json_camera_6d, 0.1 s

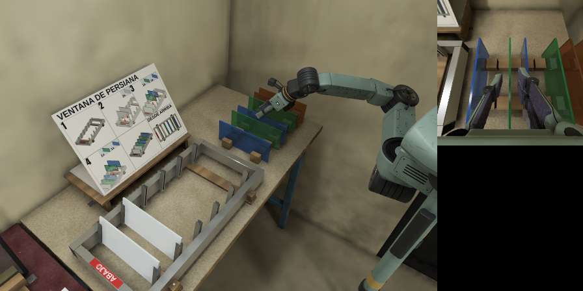R 175 -133 1246, -51 34 79, 59 -53 61, 30. Camera 890, 2 -75 -67
{"arm": {"position": [0.175, -0.133, 1.246], "rotation": [-0.625, -0.778, -0.065, 0.593, -0.527, 0.609], "gripper": 0.030}}

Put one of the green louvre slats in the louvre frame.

{"arm": {"position": [0.173, -0.130, 1.250], "rotation": [-0.625, -0.778, -0.065, 0.593, -0.528, 0.608], "gripper": 0.030}}
